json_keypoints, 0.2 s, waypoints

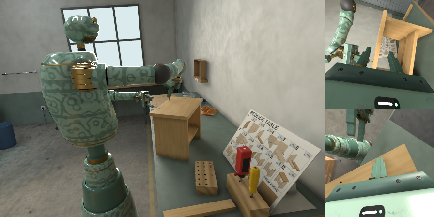R 500 29 1133, -20 38 -90, 86 50 1, 0. L 395 86 1090, 18 -98 0, 0 0 -100, 50. Base. Camera 73 -1051 1443, 31 89 -32, 93 -35 -7
{"right": {"points": [524.1, -17.0, 1241.1, 490.9, 23.5, 1132.7, 508.2, 33.5, 1133.0]}, "left": {"points": [373.4, 204.5, 1090.2, 395.0, 86.4, 1055.4, 394.9, 86.5, 1125.3]}, "base": [0.0, 0.0, 0.000]}

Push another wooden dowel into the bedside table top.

{"right": {"points": [524.7, -15.7, 1234.9, 490.4, 23.7, 1126.4, 507.7, 33.8, 1126.4]}, "left": {"points": [375.6, 205.0, 1089.9, 396.9, 86.9, 1054.9, 396.9, 86.9, 1124.8]}, "base": [0.0, 0.1, 0.000]}
